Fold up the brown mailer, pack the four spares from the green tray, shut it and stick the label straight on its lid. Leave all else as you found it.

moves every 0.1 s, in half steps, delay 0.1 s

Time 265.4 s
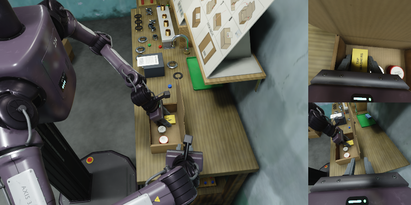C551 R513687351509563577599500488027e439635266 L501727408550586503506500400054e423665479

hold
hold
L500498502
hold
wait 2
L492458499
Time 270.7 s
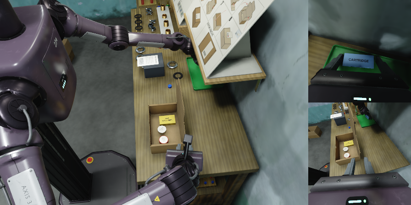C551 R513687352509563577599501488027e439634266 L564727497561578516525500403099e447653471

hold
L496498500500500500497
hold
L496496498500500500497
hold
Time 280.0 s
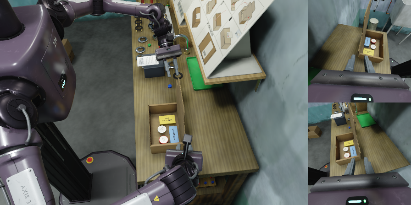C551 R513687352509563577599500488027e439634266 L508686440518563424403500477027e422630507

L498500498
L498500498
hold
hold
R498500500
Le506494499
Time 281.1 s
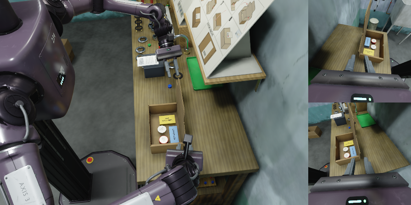C551 R513687352509563577599500488027e439632267 L508687439518563424403500477027e423627506

Re505476510 Le511478489
Re507476511 Le511476489
Re507476513 Le511476489
Re507476513 Le511476489
Re507478513 Le511476489
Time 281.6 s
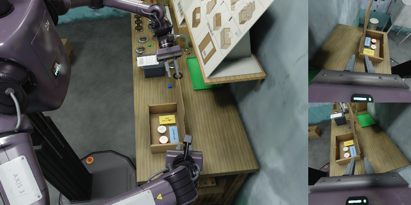C551 R513687352509563577599501488027e439625269 L508687439518563424403500477027e424620504

Re507480513 L498498500e513478487
R498498498e507480513 Le511482489
Re507484511 Le511484489
Re507488509 Le509488491
L498496498
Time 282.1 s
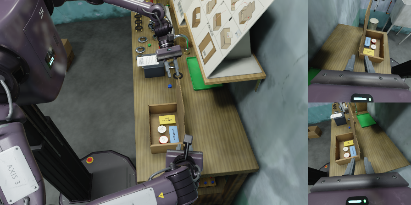C551 R513687351509563577599501488027e440618272 L508687439518563424403500477027e426614502

R498496500 L498496500
hold
R498496500
hold
hold
R499518530 L502520472
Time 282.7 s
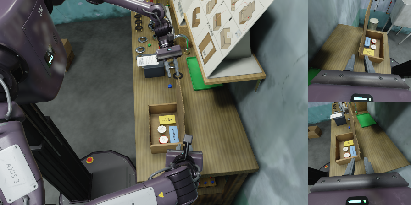C551 R513687352509563577599500488027e440618272 L508687439518563424403500477027e426614502

R503540562 L509542445
R500548568 L508550434
R497542556 L503542444
R493524534 L497524468
R493506509500500498500 L495504490
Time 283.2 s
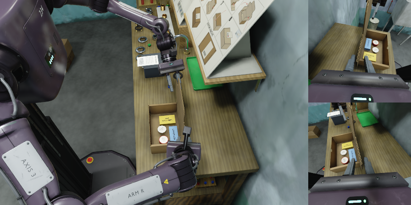C551 R514698366509563577599501488027e444626281 L510698426518563424403500477027e430621495

R496496500 L494496499500500500500
R496496500500500500473 L496498500500500500473
hold
hold
hold
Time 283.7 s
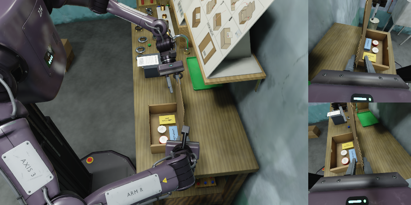C551 R513697366509563577599500488014e444626281 L510698426518563424403500477027e430621495

hold
hold
R498498500500502500500 L498498500500498500500
R496498500500516500500 L496498500500484500500
R492498501500530500500 L492498497500470500500
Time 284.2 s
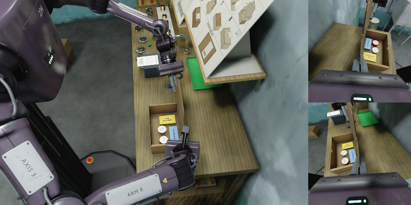C551 R514697366510563577599500486002e444626280 L510698426519563425403500475002e430621495

R488498501500538498500 L488498497500464500500
R488498501500538500500 L488498497500462500500
R492498501500538500500 L490498495500460500500
R494500503500538500500 L494498496500462500500
R494500503500538500500 L494498496500462500500
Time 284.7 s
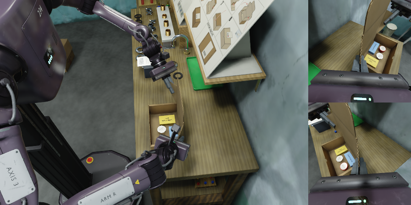C551 R511697367539563567587500450002e428630275 L508698425546563438420500440002e413624500

R492500505500538500500 L494498496500462500500
R492500505500538498500 L493500493500462498500
R492500505500538496500 L493500493500462498500
R492500505500536496500 L491500493500464496500
R489500507501536494500 L491500491499464494500e480522480
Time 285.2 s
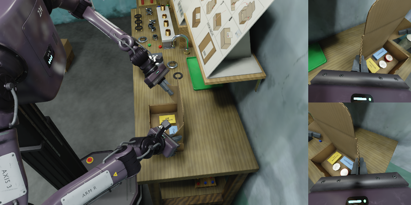C551 R510697368560562551565500424002e420634276 L506698423565562457444501417002e405627499

R489500507503536490500 L491500491499464490500
R489502507503534488500 L491500491499466488500
R487502507503534486500 L489502491497468486500
R487504507505534484500 L489502491497468484500
R487506507506532480500 L489504491496468482500
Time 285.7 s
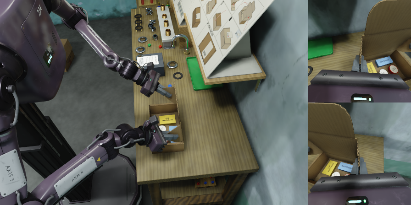C551 R507698370579554528535497406002e410643286 L504698422582554481475504403002e398636491

R488506505508530479500 L489506491494468477500
R486506505508526477500 L487506493494472475500
R486508503508524475500e485522561 L487506493494476473500
R488510503509522471500e491518559 L486508495495480469500
R488512503509518467500 L486510495495484467500
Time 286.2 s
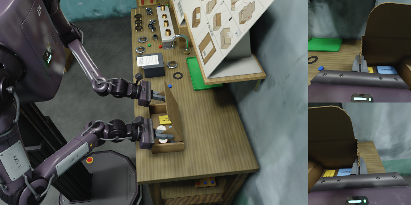C551 R503701371595531506506500400002e402652307 L500701420595531504504500400002e392649470

R486514501507510464500 L486512497497488466500
R486514499505506466518 L486512499499494466500
R490508499502502478500 L490506499500498480500
L496500500
hold
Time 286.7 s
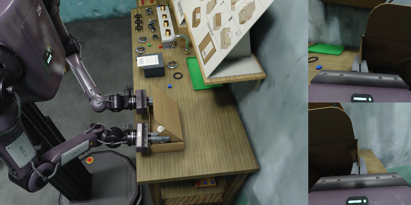C551 R500703371600509502502503400008e401654318 L498703419599509509509497400002e392652459

hold
hold
R496496500
R484482499
R472466498500498502500
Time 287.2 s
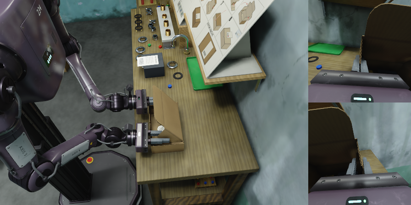C551 R499702371600509502502503400020e400654317 L498703419599510509510497400002e392652459

R466458497494488505500
R464456497487476509500
R464456499485472513500
R464456501483470513500
R463454505483470513500
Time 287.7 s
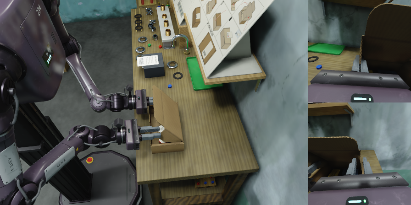C551 R491691371597518518519494402020e398649299 L498703419599510509510497400002e392652459

R465454507483470513500
R467454509485470513500
R467454511485472513500e528452436
R469454513483472513500
R475454516483470513500
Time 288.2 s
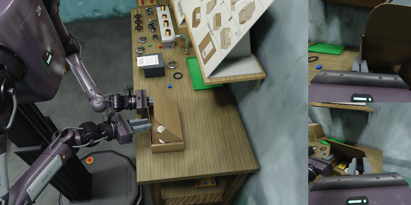C551 R481678373584537541550483415020e404633275 L498703419599510509510497400002e392652459

R486456527485470513500
R497462536485470513500 L498498500
R513470541485470513500
R524478544485470513540
R530484545485470513540
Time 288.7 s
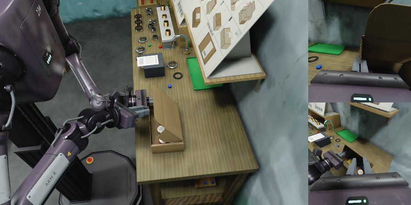C551 R482668383564553556574479436020e416626269 L498703419599510509510497400002e392652459

R530486545483470513540
R530488545483472515540
R532488543483472515540
R532490543483470515530
R530494543483468515500
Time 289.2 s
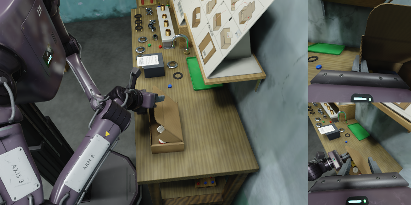C551 R491665395540569560590481462067e438630281 L498703419599510509510497400002e392652459

R530502543483470515500
R531510541483470515500
R531518537483470515500
R531524533483470515500
R526528528483470513500
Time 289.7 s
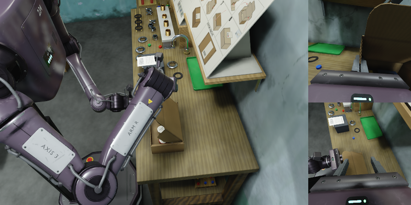C551 R500668405516581557599489489068e456629298 L498703419599510509509498400002e392652459

R522524524485472511500e557460563
R511514513489484507500
hold
R496500498500500500500
hold
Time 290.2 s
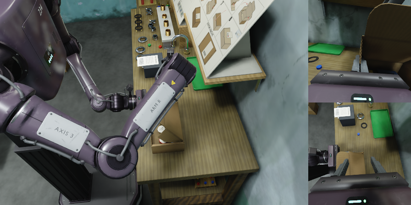C551 R504672409501587550600496506068e467622311 L498703419599510509510498400002e392652459

R500498498
hold
hold
hold
R498496500 L496496500
hold
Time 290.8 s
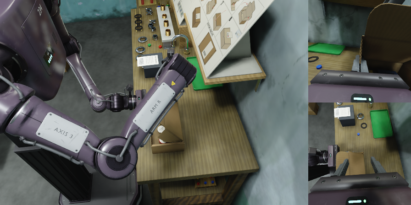C551 R505672409501586550600496506068e467622311 L498703419599510509510498401002e391652459

hold
hold
R472516498499500516500e508490503
R448532496497498530500e512484501
R454534496498498524500e510486499
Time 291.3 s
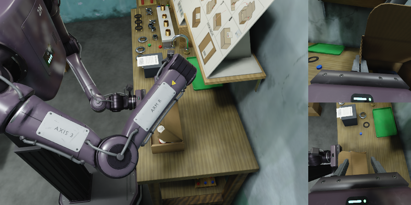C551 R499676409491586550600507506068e469621311 L498703419599510509510498400002e391652459

R470528497499500514500e502496500
R472530498499500510500
R472536498499500510500
R474540496499500510500
R480540496499498508500
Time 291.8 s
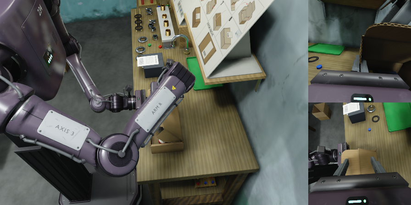C551 R494683408482585550598518506068e468621311 L497703419599508509509497400002e391652458

R488542497
R496542500498500500494
R502534498499500494500
R504526498499498488485
R506518499499500484500
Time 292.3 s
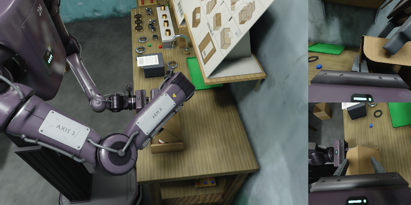C551 R494692408482585549598517506069e466624313 L497703419599510509509497400002e391652459

R504514498499500484500
R504508498
hold
hold
hold
hold
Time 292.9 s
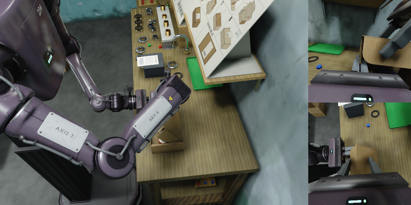C551 R494694408487586549599511506054e465625311 L498703419599510509510497400002e391652459

hold
L498496500500500498513
hold
hold
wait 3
L476502498
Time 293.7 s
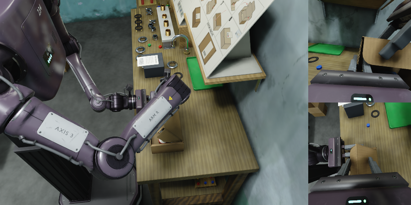C551 R494694408487586549599511506054e465625311 L498703419599509509510497400015e392652459

L440502499e473496510
R500502500500500498497 L416500501e463492515
L415500503
R496506500501500490495 L436496517
R492512499502502478500 L466486541
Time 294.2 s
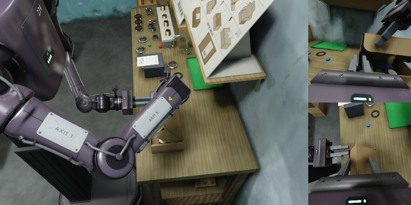C551 R494694408490586550599508507049e465626310 L479703421599509509509497400015e382650463

R488518499501502470497 L491478559508500499500
R488522499501500466500 L500474568522502500500
R486524499501500466500 L508472573530502503500
R486524497501500468500 L516474574534502503500
R488524497503500470500 L520476568534502503500e520472554
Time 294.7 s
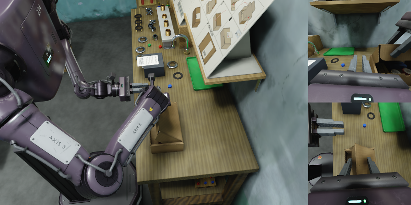C551 R491699408516585551597478506046e457630301 L480696439599509510508518402015e381642479

R488526497503500470500 L521478558534504501500
R490520497500502478500 L515486537528502500500
R496510498499502490500 L507494517
L500496502502500500500
L498498498
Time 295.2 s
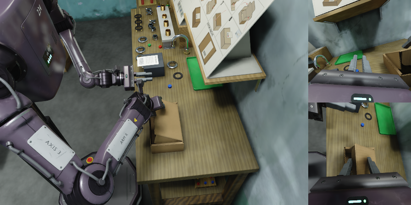C551 R489703408529580552593463505046e453632297 L483693448599508509506536407015e384638486

R500502496500500500500
hold
hold
R496510498499500490500 L483502515514502501509
R494518497500500480503 L467506533530502503500
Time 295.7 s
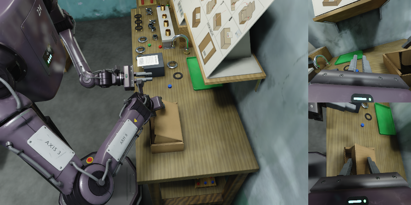C551 R489703408531579552592461505046e452632297 L482694450599508509505540409015e384637487

R492522497500500478500 L458510547536502503500e479480516
R492520497500500482516 L453512554534502503500e471478514
R488516497500500502500 L449514558534504503500e467476511
R484510497498500524500 L449512556534504501500e469478509
R488506497497500534500 L451512554534502501500e469482505
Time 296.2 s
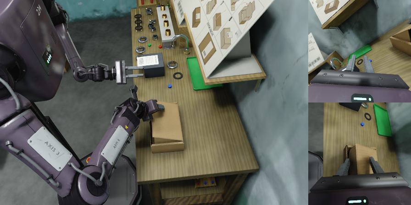C551 R487707408536577553589454505062e450633296 L470697463599508509501566424024e378632490

R492502497497500538497 L451512554534502503500e466482501
R494502497497500540500 L449512556536502503500e466482501
R494502497497500540500 L449512556534502503500e470486497
R494506497497500540500 L449512556534502503500e470488493
R496508498497500540500 L449512556534504503500e471492489
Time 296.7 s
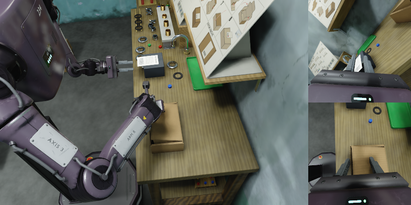C551 R485708408504586551600492506060e455633304 L456701480599508509497588453024e367626491

R498510498497500536500 L453514556534504501500e475498486
R500510498497500530500 L463518555534502501500e481506482
R500510498498500522503 L492526547534502503500e502520482
R500510498499500512500 L521532538534502503500
R500508498499500506500 L536528523536502503500
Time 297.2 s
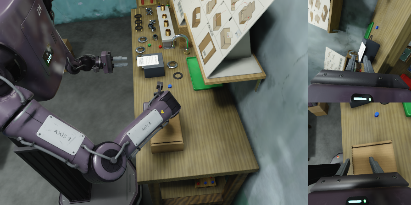C551 R485710408483585549599516506060e459632312 L450707494599507508494598481024e364627487

R500502496502500500500 L532518507532502503500
R503474486508502495500 L518508500520502502500
R511446471513502491460
R525452442517502489460
R536478413519500490460
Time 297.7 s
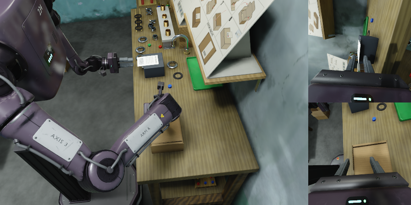C551 R487703404486582555599513506063e458631306 L455710496599507507493600500024e369632485

R541492401519500490460e473476421
R544494403519502490460
R540496409519502490472
R533496422517502491500
R518496453508500495500
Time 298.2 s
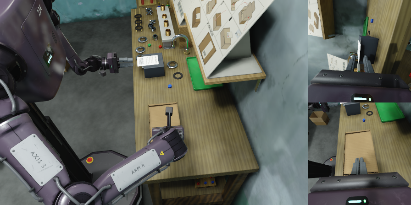C551 R498701378495572569600502506000e450625285 L455710496599507507493600500024e369632485

hold
R500500500500500498500
hold
hold
hold
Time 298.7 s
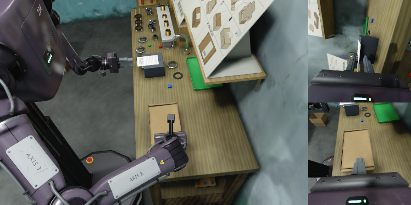C551 R500701375496571571600500506000e448624282 L455710496599507507493600500024e369632485

hold
R496500498
hold
hold
R498498498
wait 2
L520498502
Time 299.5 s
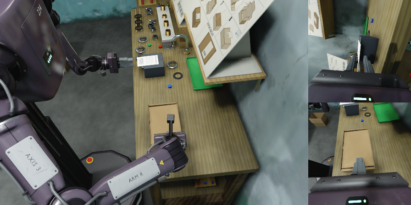C551 R500701374496571571600500506000e448624282 L455710496599507507493600500024e369632485

L542500504
L546498504
L536498501
L520498500
hold
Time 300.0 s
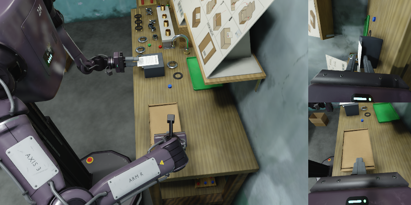C551 R500701374496571571600500506000e448624282 L465710497599507507493600500024e373634486

hold
L496498500500500500476
hold
hold
hold
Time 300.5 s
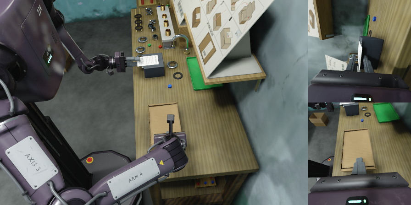C551 R500701374496571571600500506000e448624282 L465710497599507507493600500024e373633486

hold
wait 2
L498500498
hold
hold
L494476497
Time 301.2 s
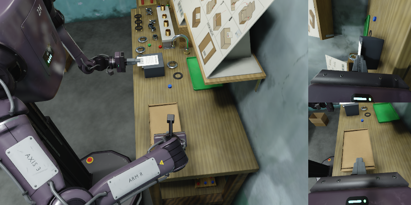C551 R500701374496571571600500506000e448624282 L465710497599507508493600500000e373634486

L491452493
L492436473500500502500
L502434450
L521456423
L534482405
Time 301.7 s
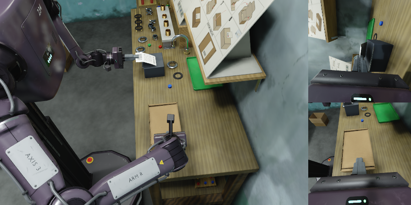C551 R500701375496571571600500506000e448624282 L465697489599508508492600499000e370623495

R500500498 L543492397500502500500
L541494397500502502500
L539494397
L539494399
L539496399e523544462
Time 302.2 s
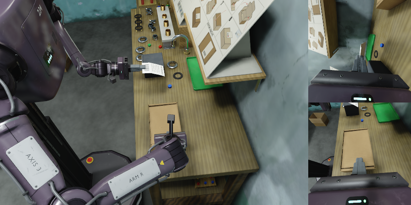C551 R500701374496571571600500506000e448624282 L477695461599509507491600499000e373633487

L539496399500502502500e526546456
L537496397e521544448
L531496396e521544442
L521496395
L513498393500502502500
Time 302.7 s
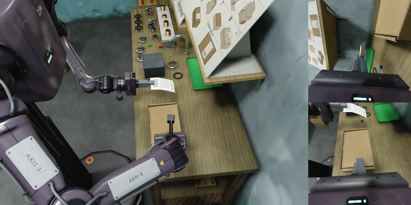C551 R500701374496571571600500506000e448624282 L487694432599510507490599499000e379645471

L505500390
L501502392
L499502394500500502500
L499502396
L499506412
